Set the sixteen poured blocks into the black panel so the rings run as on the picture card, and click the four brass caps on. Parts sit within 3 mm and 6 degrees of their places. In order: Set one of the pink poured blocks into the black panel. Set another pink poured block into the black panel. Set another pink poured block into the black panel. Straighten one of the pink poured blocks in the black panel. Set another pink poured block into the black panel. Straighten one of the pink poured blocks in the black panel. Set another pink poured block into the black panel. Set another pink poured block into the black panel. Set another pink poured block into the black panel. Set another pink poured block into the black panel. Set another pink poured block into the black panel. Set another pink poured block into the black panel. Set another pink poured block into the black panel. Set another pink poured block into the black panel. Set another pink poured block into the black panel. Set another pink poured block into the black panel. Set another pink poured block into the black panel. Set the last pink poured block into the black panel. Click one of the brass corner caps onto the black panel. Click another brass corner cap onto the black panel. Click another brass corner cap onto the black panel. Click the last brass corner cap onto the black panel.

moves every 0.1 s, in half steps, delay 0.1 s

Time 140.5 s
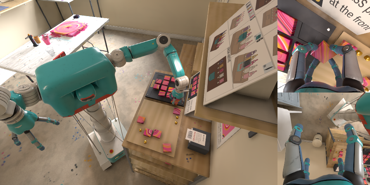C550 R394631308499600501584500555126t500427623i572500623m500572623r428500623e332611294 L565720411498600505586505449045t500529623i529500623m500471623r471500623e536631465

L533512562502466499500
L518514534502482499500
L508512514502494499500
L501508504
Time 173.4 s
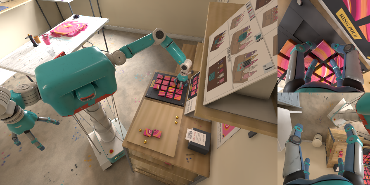C550 R394631308499600501584500555126t500427623i572500623m500572623r428500623e332611294 L581724450500600500593500464058t500536623i535500623m500465623r465500623e530628479

L478482464
L465478439t500509500m500490500r490500500
L452482418
L443490403
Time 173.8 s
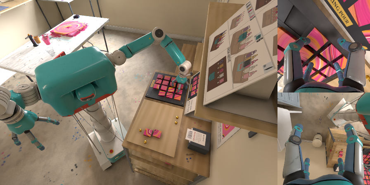C550 R394631308499600501584500555126t500427623i572500623m500572623r428500623e332611294 L575720440500600500593500464093t500553623i553500623m500447623r447500623e529627479

L440496395
L439498393e520518463
L437498395498502501500
L436498393
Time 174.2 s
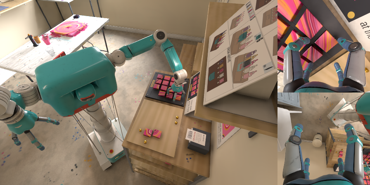C550 R394631307499600501584500555126t500427623i572500623m500572623r428500623e332611294 L560720413500600500593500463094t500554623i554500623m500446623r446500623e533630472

L437498395
L439498393
L439498393500502500500
L439500396e517528418
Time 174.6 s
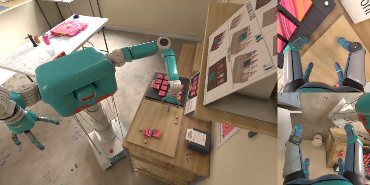C550 R394631307499600501584500555126t500427623i572500623m500572623r428500623e332611294 L546719390500600500593500462094t500554623i554500623m500446623r446500623e539637457

L437498395e513526409
L439498396e506526406
L439500396
L441500399500502500500
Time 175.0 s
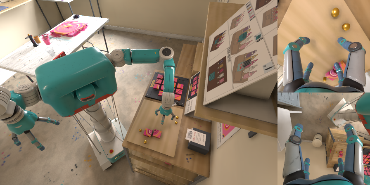C550 R394631307499600501584500555126t500427623i572500623m500572623r428500623e332611294 L533720367500600500593500462094t500554623i554500623m500446623r446500623e540643436

L448502412
L458504429
L474504457
L486506481
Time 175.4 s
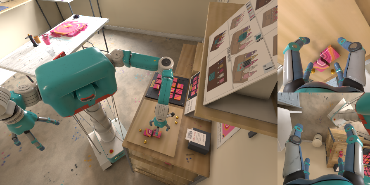C550 R394631307499600501584500555126t500427623i572500623m500572623r428500623e332611294 L524721352500600500592500461094t500554623i554500623m500446623r446500623e537647422

L495504494
hold
L498500501
hold
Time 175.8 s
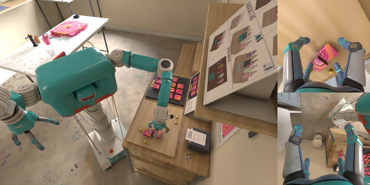C550 R394631307499600501584500555126t500427623i572500623m500572623r428500623e332611294 L523722350500600500592500461094t500554623i554500623m500446623r446500623e536649419

hold
hold
hold
L501502502
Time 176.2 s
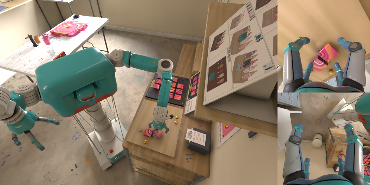C550 R394631307499600501584500555126t500427623i572500623m500572623r428500623e332611294 L523722350500600500592500461094t500554623i554500623m500446623r446500623e536649419

L501506502
L500514503
L500518503
L500514503
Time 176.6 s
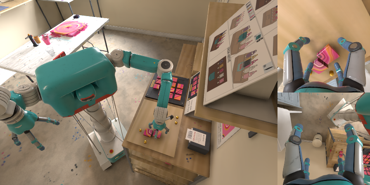C550 R394631307499600501584500555126t500427623i572500623m500572623r428500623e332611294 L523725350500600500592500461094t500554623i554500623m500446623r446500623e536650419

L498508501
L498504501
hold
hold
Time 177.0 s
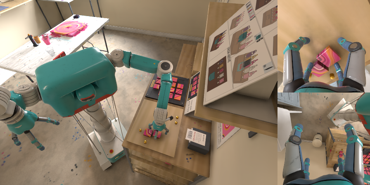C550 R394631307499600501584500555126t500427623i572500623m500572623r428500623e332611294 L523727350500600500592500461094t500554623i554500623m500446623r446500623e536651419

hold
Lt500492500i495500500m500505500r506500500
hold
Lt500494500i495500500m500505500
Lt500499500i495500500m500505500r505500500
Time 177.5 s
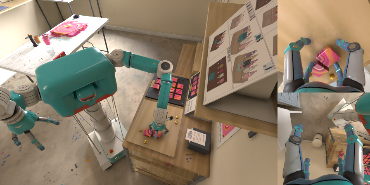C550 R394631307499600501584500555126t500427623i572500623m500572623r428500623e332611294 L523727350500600500592500461083t500547623i549500623m500451623r451500623e536651419

Li495500500m500505500r505500500
Li495500500m500505500r505500500
Lt500497500i495500500m500505500r505500500
Lt500495500i495500500m500505500r505500500
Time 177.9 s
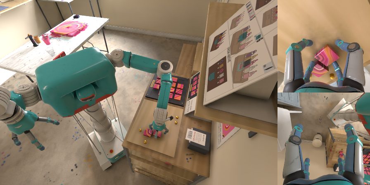C550 R394631307499600501584500555126t500427623i572500623m500572623r428500623e332611294 L523727350500600500592500461077t500547623i544500623m500456623r456500623e536651419

Li495500500m500505500r505500500
Lt500495500i495500500m500505500r505500500
Lt500495500i495500500m500505500r505500500
Lt500495500i495500500m500505500r505500500
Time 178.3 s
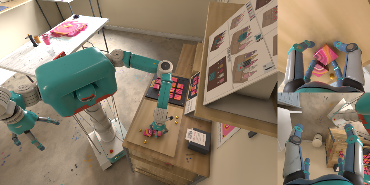C550 R394631307499600501584500555126t500427623i572500623m500572623r428500623e332611294 L523727350500600500592500461067t500541623i539500623m500461623r461500623e536651419

Lt500495500i495500500m500505500r505500500
Lt500495500i495500500m500505500r505500500
Lt500495500i495500500m500505500r505500500
Lt500495500i495500500m500505500r505500500
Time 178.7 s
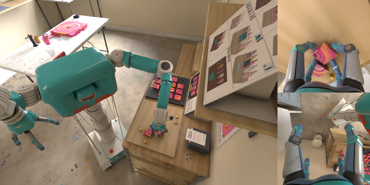C550 R394631307499600501584500555126t500427623i572500623m500572623r428500623e332611294 L523727350500600500592500461053t500534623i533500623m500467623r466500623e536651419

Lt500495500i495500500m500505500r505500500
Lt500495500i495500500m500505500r505500500
Lt500499500i498500500m500502500r502500500
Lt500496499i493500498m500507498r507500498
Lt500492497i488500496m500512496r512500496
Lt500490497i486500495m500514495r514500495
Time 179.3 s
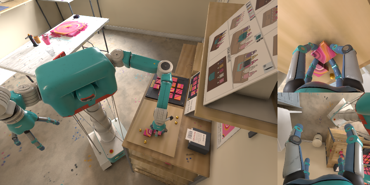C550 R394631307499600501584500555126t500427623i572500623m500572623r428500623e332611294 L523727350500600500592500461046t500530623i529500623m500471623r470500623e536651419

L498492501t500491497
L498482501
L501470504500502500500
L504462509500504500500
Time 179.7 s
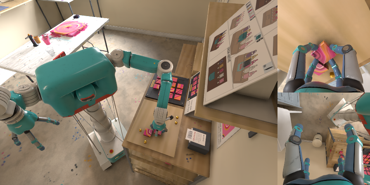C550 R394631307499600501584500555126t500427623i572500623m500572623r428500623e332611294 L523725350500600500592500461045t500530623i529500623m500471623r470500623e536651419

L513464525500510500500
L525474551498520501500
L540484578500528503500
L552492598500536503500
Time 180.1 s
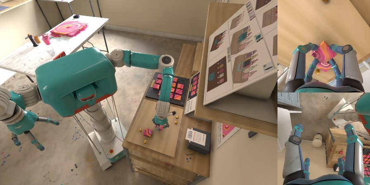C550 R394631307499600501584500555126t500427623i572500623m500572623r428500623e332611294 L529719361499600500586500448045t500530623i529500623m500471623r470500623e539645431

L558496606498540501500e508468598
L559498611498542501500
L557496612500542503500
L560496612498542501500
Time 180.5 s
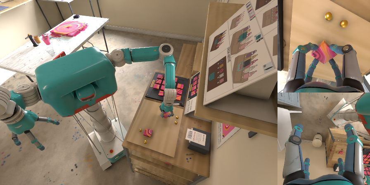C550 R394631307499600501584500555126t500427623i572500623m500572623r428500623e332611294 L542718385498600499566501424045t500530623i529500623m500471623r470500623e539638453

L559496611498542501500
L559496611500544500500
L559496611500544500500
L559498611498542501500
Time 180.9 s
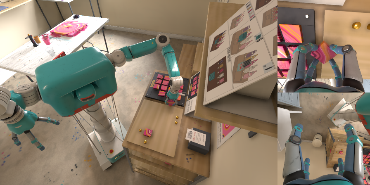C550 R394631307499600501584500555126t500427623i572500623m500572623r428500623e332611294 L556718409497600499538500408045t500530623i529500623m500471623r470500623e534631470

L559498611498542501500
L559496611498544501500
L559496611498544501500
L559496611498542501500
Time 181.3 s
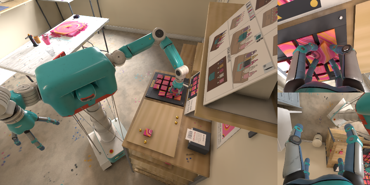C550 R394631308499600501584500555126t500427623i572500623m500572623r428500623e332611294 L569719433496600498507499400045t500530623i529500623m500471623r470500623e529626479

L559498611498542501500
L559502608497544500500
L553506600497540500500
L544510584498534501500
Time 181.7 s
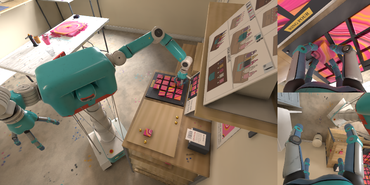C550 R394631308499600501584500555126t500427623i572500623m500572623r428500623e332611294 L582720456495600498477497403045t500530623i529500623m500471623r470500623e528627481

L532512561498526501500
L518514534499516498500
L506514515
L501510504
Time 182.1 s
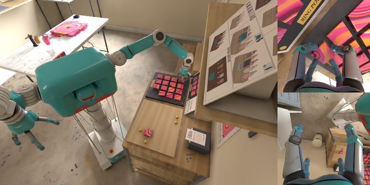C550 R394631308499600501584500555126t500427623i572500623m500572623r428500623e332611294 L587723465495600497465496407045t500530623i529500623m500471623r470500623e530631480

hold
hold
L498498501
hold
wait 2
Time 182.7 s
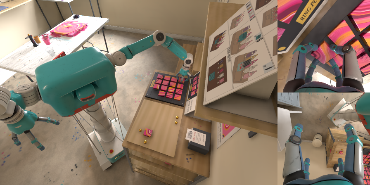C550 R394631308499600501584500555126t500427623i572500623m500572623r428500623e332611294 L587724465495600498465496407045t500530623i529500623m500471623r470500623e530631480

L500502500500502500500
L501508502
L500510503
L498506501
L501502502
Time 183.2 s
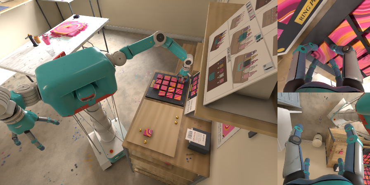C550 R394631308499600501584500555126t500427623i572500623m500572623r428500623e332611294 L587726465495600498464496407045t500530623i529500623m500471623r470500623e530632479

L504502502502500499500
L501504502504500495500
L497504500505500489500
L496500501
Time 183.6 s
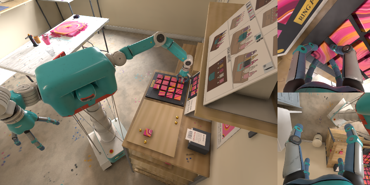C550 R394631307499600501584500555126t500427623i572500623m500572623r428500623e332611294 L588727465496600499464498407045t500530623i529500623m500471623r470500623e531633479

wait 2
L500498500t500493498i490500497m500510497r510500497
Lt500498499i497500499m500503499r503500499
Lt500501500i501500500m500499500r499500500
Lt500502500i502500500m500498500r498500500
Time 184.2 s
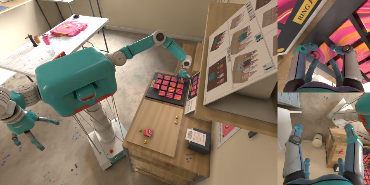C550 R394631308499600501584500555126t500427623i572500623m500572623r428500623e332611294 L587727465500600500464500407047t500530623i529500623m500470623r470500623e530631480

Lt500503500i503500500m500497500r497500500
L497498500i502500500m500498500r498500500
Lt500501500
L498494501r498500500
